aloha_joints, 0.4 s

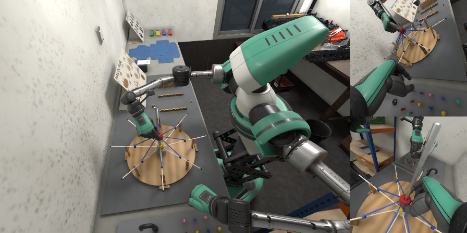R joints 102 12 -81 52 127 -94 -48, 522 22 188, -40 -7 -91, -18 98 0, 15, tips 15 24 124, 15 64 125, 7 45 65, -10 42 58, -22 41 53. L joints 77 109 -61 124 125 -61 -46, 384 345 173, 0 0 -100, -56 83 0, 4, tips 15 -33 125, 15 -61 126, 7 -44 74, -10 -40 66, -21 -39 60. Torso joints 173. Base. Camera 494 516 826, -8 -68 -73, -99 14 -2
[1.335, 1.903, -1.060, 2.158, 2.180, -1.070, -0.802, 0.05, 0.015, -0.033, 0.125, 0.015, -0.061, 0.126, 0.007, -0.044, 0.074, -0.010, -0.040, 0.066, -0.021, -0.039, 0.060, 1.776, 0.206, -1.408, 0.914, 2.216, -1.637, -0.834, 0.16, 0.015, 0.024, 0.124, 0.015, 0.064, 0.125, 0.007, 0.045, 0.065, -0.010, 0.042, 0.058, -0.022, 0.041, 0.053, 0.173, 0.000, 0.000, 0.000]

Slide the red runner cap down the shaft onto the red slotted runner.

[1.338, 1.904, -1.056, 2.158, 2.181, -1.074, -0.800, 0.04, 0.015, -0.033, 0.125, 0.015, -0.061, 0.126, 0.007, -0.044, 0.073, -0.010, -0.040, 0.066, -0.021, -0.039, 0.059, 1.807, 0.636, -1.489, 1.587, 1.981, -1.008, 0.033, 0.00, 0.016, 0.040, 0.121, 0.017, 0.049, 0.122, 0.007, 0.045, 0.063, -0.010, 0.043, 0.056, -0.021, 0.042, 0.052, 0.172, 0.000, 0.000, 0.000]
